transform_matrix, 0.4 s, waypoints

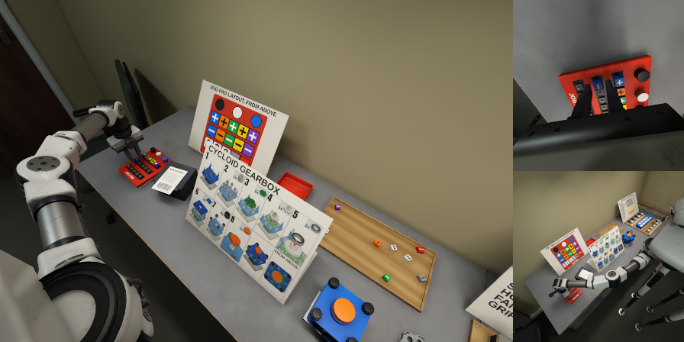R 553 612 51, 1 -1 -100, 100 1 1, 25. Base. Camera 336 -193 727, 53 42 -74, 64 -77 2
matrix: -0.009 1.000 0.008 0.553 1.000 0.010 -0.006 0.612 -0.007 0.008 -1.000 0.051; gripper: 0.025
base: 0.000 0.000 0.000

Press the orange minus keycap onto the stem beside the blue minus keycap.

matrix: 0.129 0.992 0.007 0.624 0.992 -0.129 -0.005 0.523 -0.004 0.008 -1.000 0.144
